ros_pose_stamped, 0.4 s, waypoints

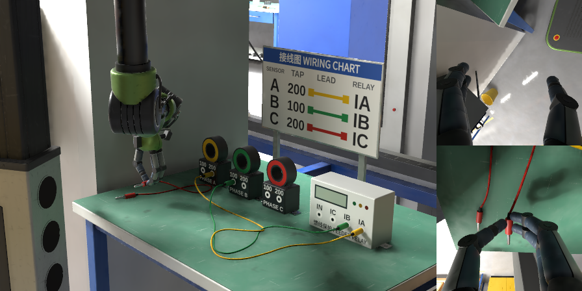R 439 -87 71, -2 -2 -100, -36 -93 3, 5, tips 0 -12 144, 12 10 146, -12 10 146. L 286 220 137, 40 0 -92, -92 0 -40, 126, tips 0 75 145, 12 -74 147, -12 -74 147. Base. Camera -1151 -805 681, 91 30 -28, 31 -95 0
right_pose: {position: {x: 0.4386, y: -0.0868, z: 0.0710}, orientation: {x: 0.983, y: -0.185, z: -0.007, w: 0.014}}
right_gripper: {position: 0.0052}
right_thumb: {thumb_x: 0.0000, thumb_y: -0.0121, thumb_z: 0.1437}
right_index: {index_x: 0.0115, index_y: 0.0099, index_z: 0.1457}
right_middle: {middle_x: -0.0115, middle_y: 0.0104, middle_z: 0.1461}
left_pose: {position: {x: 0.2860, y: 0.2201, z: 0.1372}, orientation: {x: -0.692, y: 0.693, z: -0.143, w: 0.144}}
left_gripper: {position: 0.1261}
left_thumb: {thumb_x: 0.0000, thumb_y: 0.0752, thumb_z: 0.1454}
left_index: {index_x: 0.0115, index_y: -0.0741, index_z: 0.1465}
left_middle: {middle_x: -0.0115, middle_y: -0.0741, middle_z: 0.1465}
base: {forward: 0.0000, left: 0.0000, turn_left: 0.000}

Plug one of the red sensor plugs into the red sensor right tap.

right_pose: {position: {x: 0.4449, y: -0.1461, z: 0.0846}, orientation: {x: 0.992, y: 0.105, z: 0.005, w: 0.064}}
right_gripper: {position: 0.0000}
right_thumb: {thumb_x: 0.0000, thumb_y: 0.0109, thumb_z: 0.1310}
right_index: {index_x: 0.0115, index_y: -0.0088, index_z: 0.1369}
right_middle: {middle_x: -0.0115, middle_y: -0.0087, middle_z: 0.1371}
left_pose: {position: {x: 0.2865, y: 0.2200, z: 0.1370}, orientation: {x: -0.692, y: 0.693, z: -0.142, w: 0.144}}
base: {forward: 0.0001, left: 0.0000, turn_left: 0.000}
